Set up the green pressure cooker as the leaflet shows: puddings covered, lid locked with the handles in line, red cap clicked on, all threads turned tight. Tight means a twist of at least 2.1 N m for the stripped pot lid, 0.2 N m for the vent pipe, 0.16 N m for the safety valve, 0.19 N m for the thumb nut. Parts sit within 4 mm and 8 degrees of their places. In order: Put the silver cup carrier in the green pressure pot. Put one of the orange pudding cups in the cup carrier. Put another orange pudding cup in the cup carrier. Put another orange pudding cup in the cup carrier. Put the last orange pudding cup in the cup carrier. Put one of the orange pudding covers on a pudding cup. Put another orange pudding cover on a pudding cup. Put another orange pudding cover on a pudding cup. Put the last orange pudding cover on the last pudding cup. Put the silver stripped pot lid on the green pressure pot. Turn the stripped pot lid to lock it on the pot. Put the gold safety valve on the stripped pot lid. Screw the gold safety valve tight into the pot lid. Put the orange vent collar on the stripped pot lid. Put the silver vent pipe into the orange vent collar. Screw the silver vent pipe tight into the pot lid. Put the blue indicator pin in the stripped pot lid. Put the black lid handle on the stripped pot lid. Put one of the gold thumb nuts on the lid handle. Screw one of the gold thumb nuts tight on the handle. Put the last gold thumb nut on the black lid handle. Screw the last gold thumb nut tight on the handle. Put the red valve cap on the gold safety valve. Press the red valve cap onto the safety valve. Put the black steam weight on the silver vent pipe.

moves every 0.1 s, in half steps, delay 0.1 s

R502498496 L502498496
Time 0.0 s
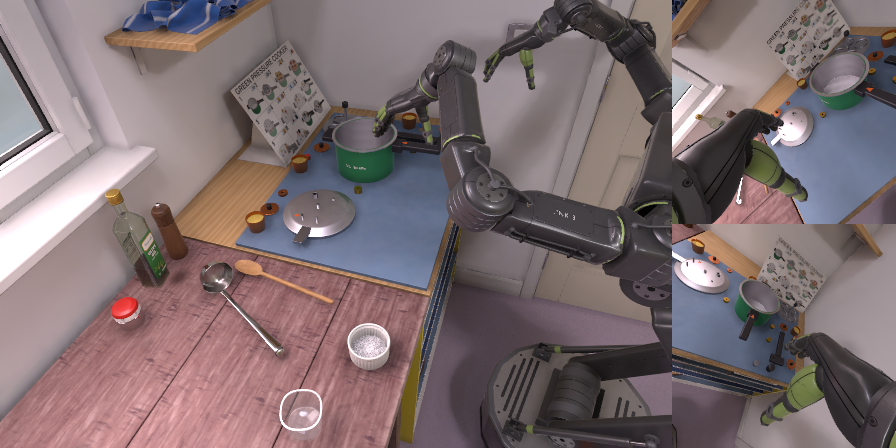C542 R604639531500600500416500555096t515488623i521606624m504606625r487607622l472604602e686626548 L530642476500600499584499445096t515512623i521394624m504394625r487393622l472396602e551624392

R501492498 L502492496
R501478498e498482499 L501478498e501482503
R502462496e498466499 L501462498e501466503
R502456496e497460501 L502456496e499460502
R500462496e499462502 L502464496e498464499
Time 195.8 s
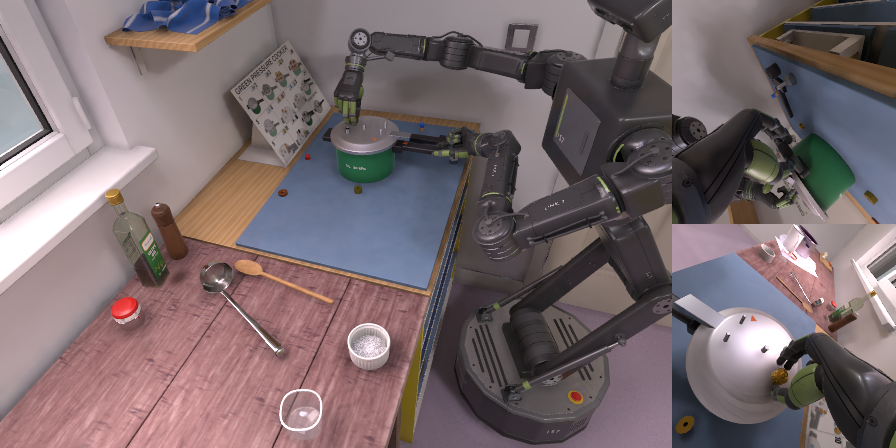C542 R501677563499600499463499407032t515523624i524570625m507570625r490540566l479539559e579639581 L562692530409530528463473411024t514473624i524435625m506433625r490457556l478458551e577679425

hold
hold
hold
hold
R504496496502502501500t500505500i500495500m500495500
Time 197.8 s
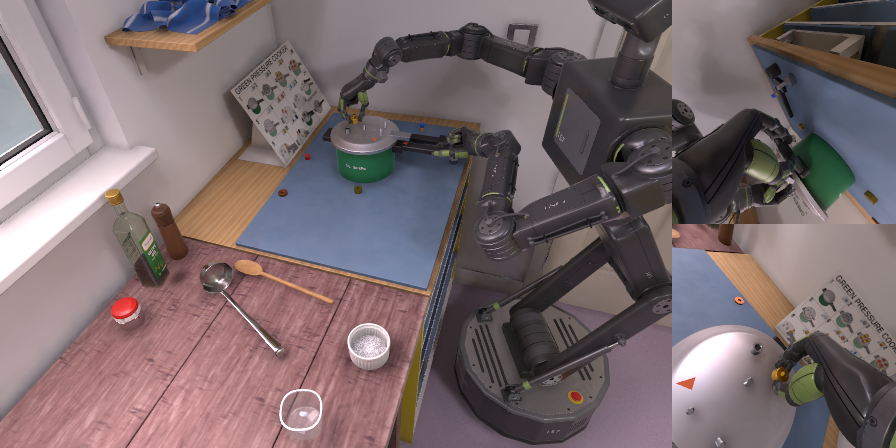C542 R501677563500600501401500515017t515531624i524562625m507564625r491540558l479540553e594637595 L562692530409530528463473411023t515472624i524435625m506433625r490457556l478458551e577679425

R502496501500612500500t501511497i499495498r499501499l500501499
R504496502500614500500l500501499e429490427
R504496500502608501500t501513497r500502499
R507496499502568501500t501514496i499495499
Rt501515496
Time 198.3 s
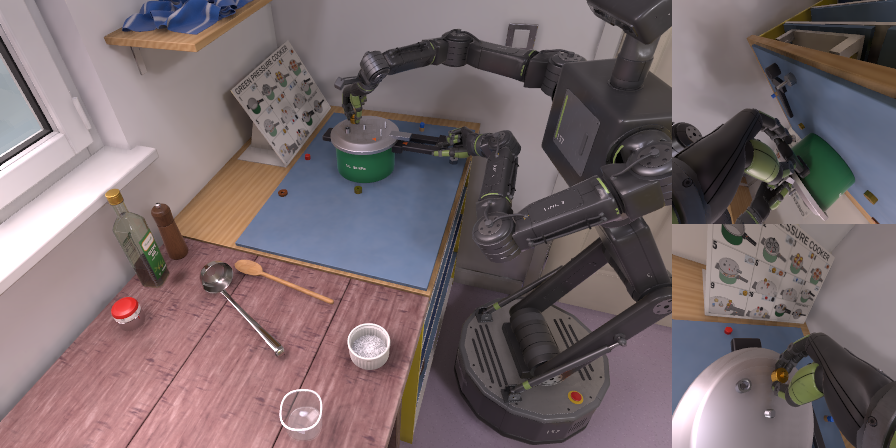C542 R501677564500600500461500592018t515530624i524562625m506563625r490542557l478542551e578636579 L562692530409530528463473411023t514472624i524435625m506433625r490457556l478458551e577679425

R506496501
R504496500501500498500t500513496
R504496500
Rt499512497m500494498
Rt499509498i499496499m500496499
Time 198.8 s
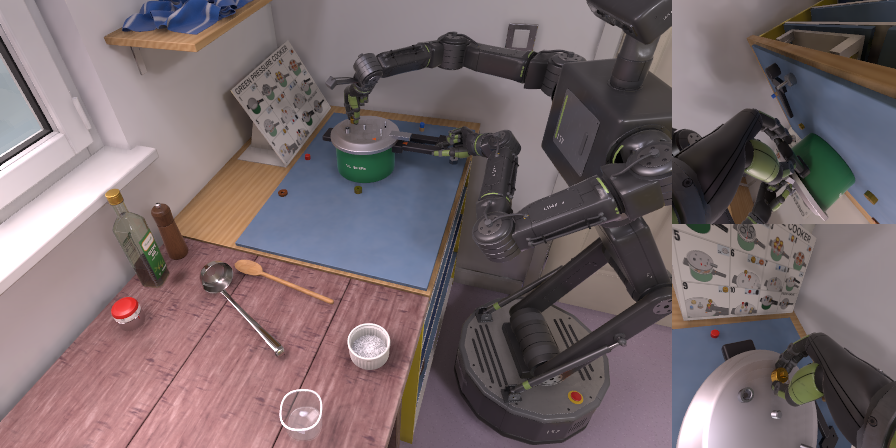C542 R501677564500600500471500596017t516530624i524562625m506563625r490543556l478542551e576636577 L562692530409530528463473411023t515472624i524435625m506433625r490457556l478458551e577679425

R504496500500496500500t500503499i500499499m500498499
R504496500500494500500t500499500i500501500m500501500
R504496500500494500500t500497500i500503500m500503500
R505498498500486500500t500496500i500505500m500505500
R504498497500448500500t499495500i500506500m500505500r500499502l500498504
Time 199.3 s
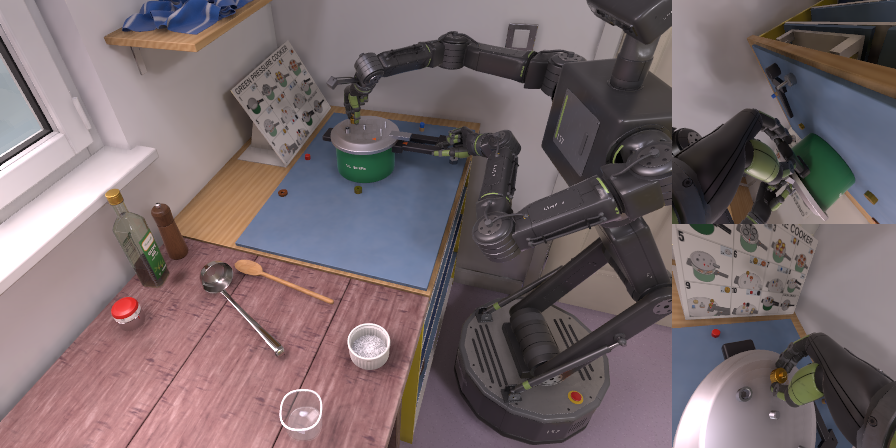C542 R501677564500600500469500595021t516528625i524564625m506564625r490543556l478542551e576636577 L562692530409530528463473411023t515472624i524435625m506433625r490457556l478458551e577679425

R502498496500406500500r500498506l500499503
R503498499500388500500t499499500r500499504l501498506e567504571
R504498497497386501500r500499503l501500503
R503496495497392501500r500500502l500500503
R503496495499398502500l500500502
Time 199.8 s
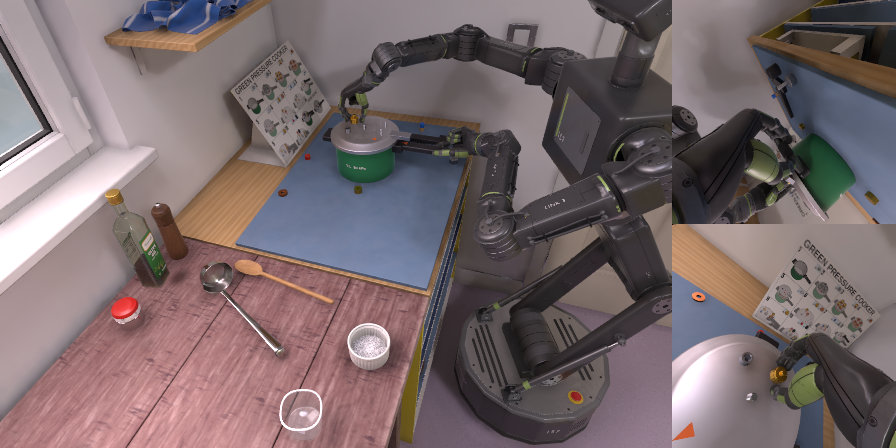C542 R501677564501600500406500535031t515524625i524570625m506569625r490541561l479540556e590637592 L562692531409530528463473411023t515472624i524435625m506433625r490457556l478458551e577679425

R501494494499404502500r500500502
R502496496499410502500r500500502
R502496496499414502500r500500502l500500501
R502496496499414502500r500500502
R502496496499412502500e458504468
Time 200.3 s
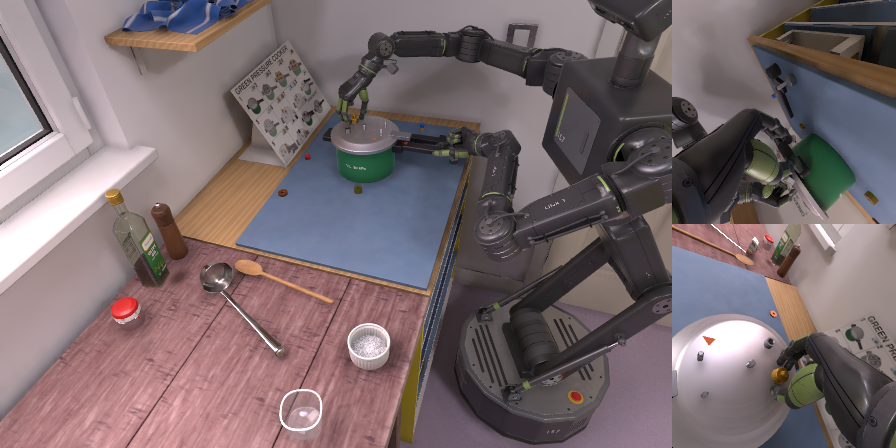C542 R501677564500600500413500451031t515524625i524570625m506569625r490541564l478540559e594640595 L562692531409530528463473411023t515472624i524435625m506433625r490457556l478458551e577679425

R504496497499414502500
R504494497499424502500r500499501l501499501 Lt500490498
R504498497502432501500
R504498497502436501500
R504496497502456501500
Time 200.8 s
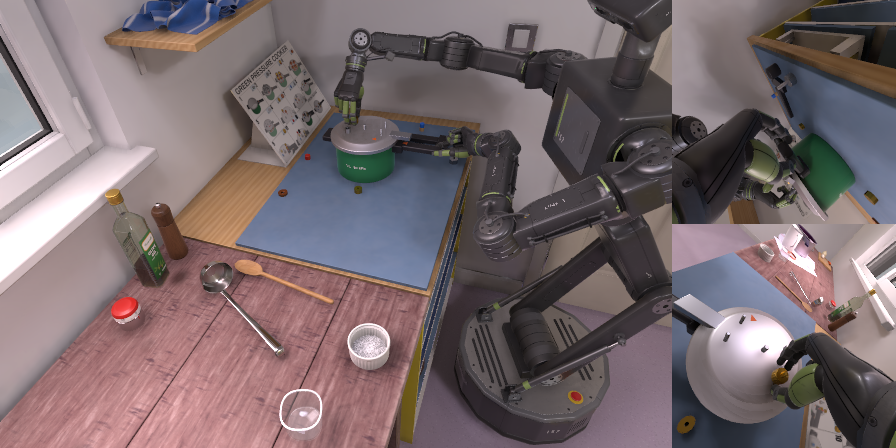C542 R501677564499600499462499408031t515524625i524570625m506569625r490540566l479539560e581640583 L562692531409530528463473411023t515472624i524435625m506433625r490457556l478458551e577679425

R504496497502482501500
hold
hold
R505498498500502500500t500503500i500499500m500498500
R504498497500504500500t500506500i500496500m500495500
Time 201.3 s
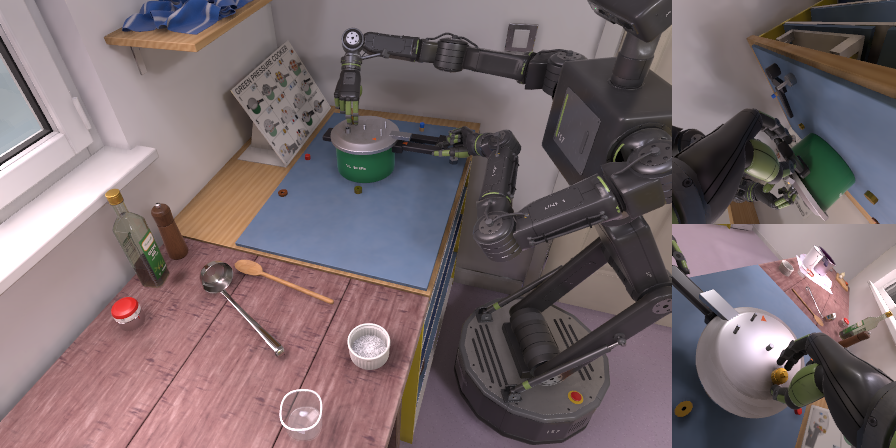C542 R501677564499600499481499402031t515524625i524570625m506569625r490540566l479539560e575638576 L562692531409530528463473411023t515473624i524435625m506433625r490457556l478458551e577679425

R504498497500506500500
R504496497500510500500t500505500i500496500m500495500
R504496497500532500500t500500499i500496500
R504498497500556500500t500503499i499500500m500499500e551508563
R504498497500568500500t501511497i499498499m500497498r500500498l500501498
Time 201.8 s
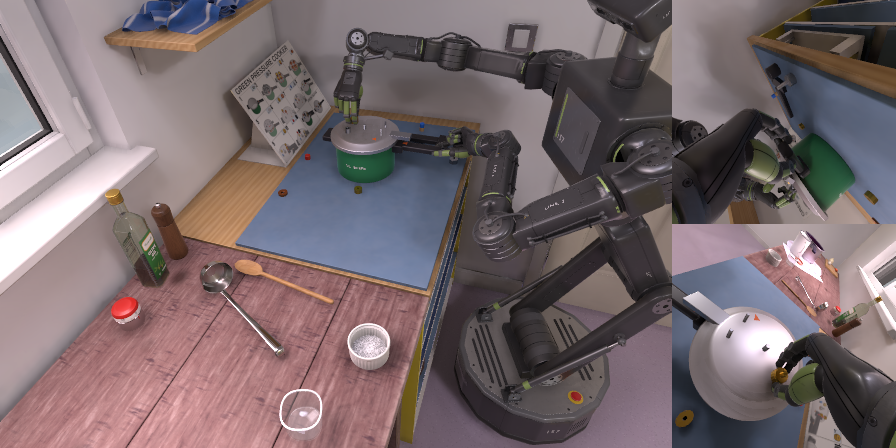C542 R501677564499600500463499407021t515528625i524564625m506564626r490540566l479539560e579640581 L562692530409530528463473411023t515472624i524435625m506433625r490457556l478458551e577679425

R504496497500576500500t502518495i499494498m500493497r500500497l501500497
R504496497500584500500t503523492i499490497m500489495r500500497
R502496496499588502500m500488495r500500497l501500497
R503496495499586502500i498490497r500500497
R503496495500586500500t503520493r500500497l500500497
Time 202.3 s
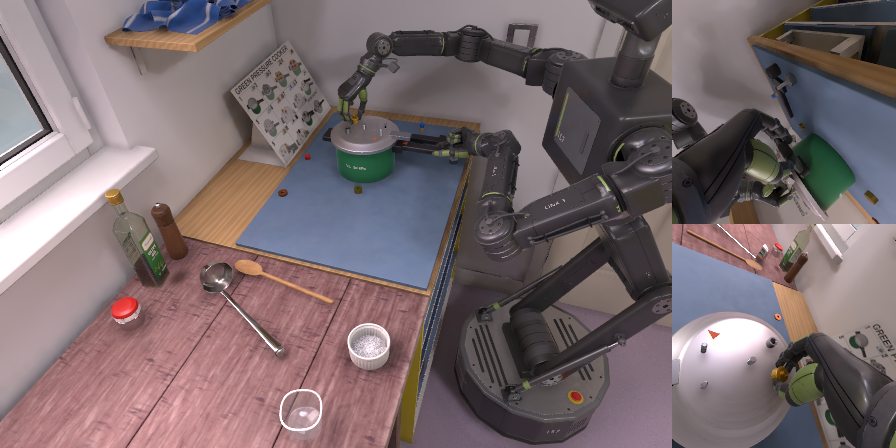C542 R501677564499600501409500458017t515532624i524564625m506563625r490540562l479539556e594639595 L562692530409530528463473411023t515473624i524435625m506433625r490457556l478458551e577679425

R502496496500588500500t503519494i498491498m499490496r500500497l500500498
R502496496500592500500t503518494i499492498l500500498
R501496498500596500500t503517494m500491496r500501497l500501498
R501496498500606500500t502516495i499493498m500492497
R501496498500614500500t502515496
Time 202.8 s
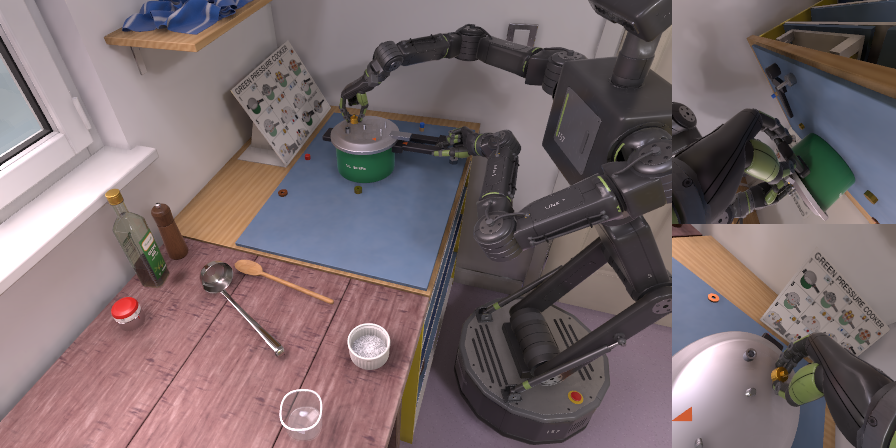C542 R501677564499600500409499541017t515531624i524564625m506563625r490540558l479540553e592637593 L562692530409530528464473411023t515473624i524435625m506433625r490457556l478458551e577679425

R502496501501616498500t502514496i499494498m500493497r500501499l500501499e429492427 Le499500502
R502496501501608498500
R504496500501570498500t503514496i499496499m500495498r499501499l500501499
Rr499501499l500501499
hold
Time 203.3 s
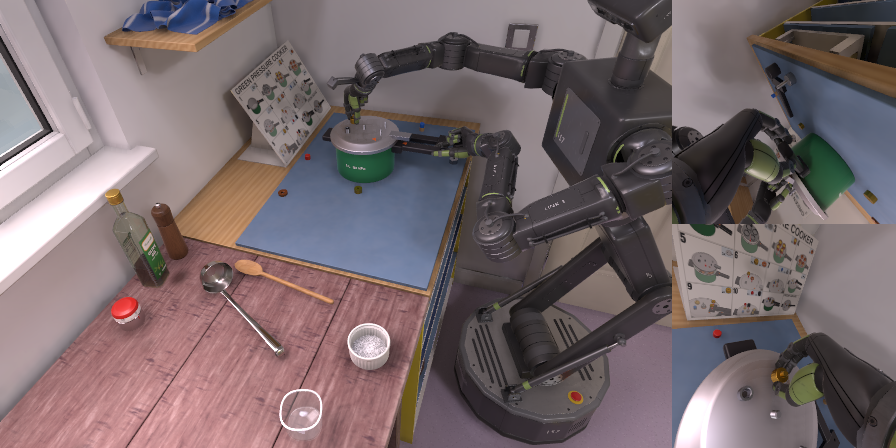C542 R501677564499600500470500595017t514530624i524563625m506563625r490541557l478541551e576637578 L562692530409530528463473411023t515473624i524435625m506433625r490457556l478458551e577679425

Rt503513497r500502499
Rt502510498i499496499m500496499r500501500
R504496500501500498500t500503499i500499499m500499499
R504496500501498498500t500499500i500501500m500501500r500499500
R504496500500496500500t500497500i500503500m500503500r500499500
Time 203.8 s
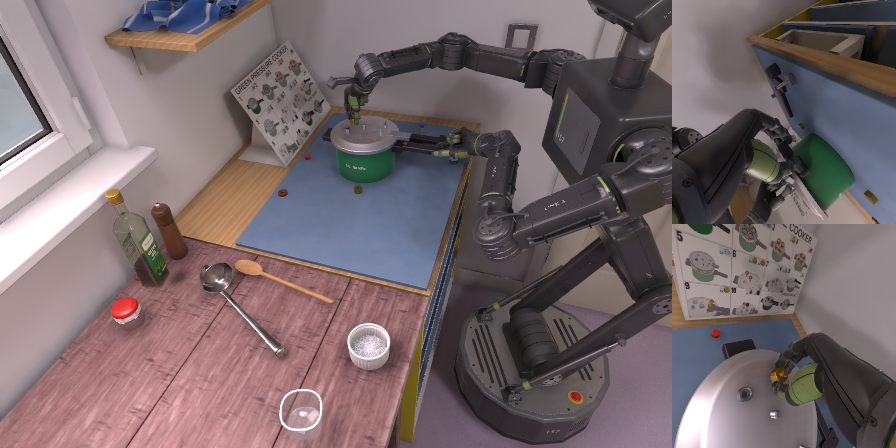C542 R501677564500600500470500595019t515529624i524564625m506563625r490543556l478542551e576637577 L562692530409530528463473411024t515473624i524435625m506433625r490457556l478458551e577679425

R503496499500488500500t500495500i500505500m500505500
R503498499500448500500t500495499i500506500m500506500r500499504l500500503
R502498496500406500500i500503500l500499503e557502566
R505498498500388500500t500499500r500499507l501498506
R504498496500386500500l501499504
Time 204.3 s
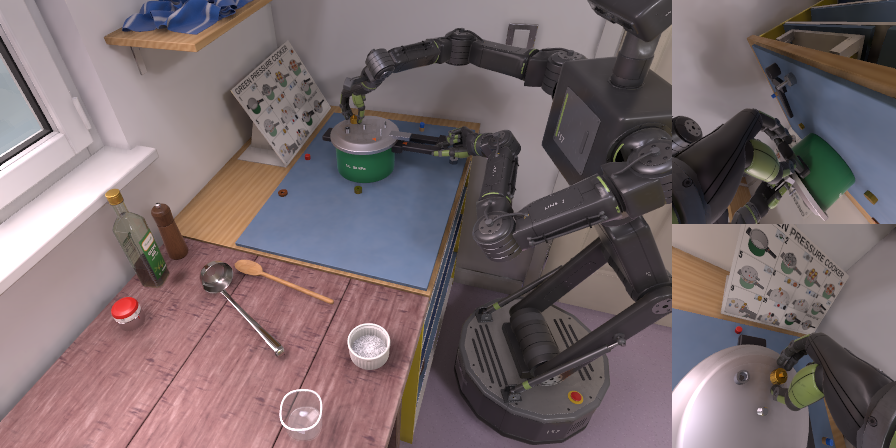C542 R501677564500600500428500570031t515523624i524570625m506569625r490541560l478541553e583637585 L562692530409530528463473411024t515473624i524435625m506433625r490457556l478458551e577679425

R503498495500394500500r500500504e549504544 Lt499489497
R503496495499402502500m501500500r500500502l500500502
R502496496497408501500r500500502
R502496496497412501500e508504506
R502496496499414502500l500500501
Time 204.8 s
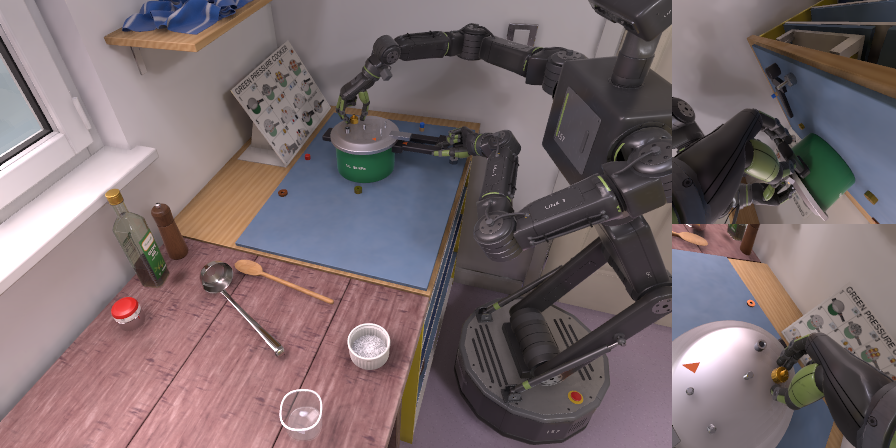C542 R501677564500600500402500483031t515524624i524569625m507570625r490540565l478540558e595638596 L562692530409530528463473411023t515473624i524435625m506433625r490457556l478458551e577679425

R503494499499414502500r500500501
R504496497500412500500l500499501
R502496496502414501500
R503496495501424503500l501499501
R504498496499434502500
